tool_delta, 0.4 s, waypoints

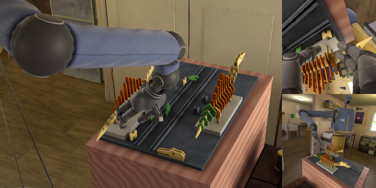R -68 836 1178, -40 83 38, -87 -21 -45, 39, tips 0 -32 176, 15 30 178, -15 30 178. Base. Camera 927, -3 53 85, 100 5 0

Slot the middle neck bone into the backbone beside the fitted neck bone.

R521490535501501500501t500500500i500500500m500500500 B500500500
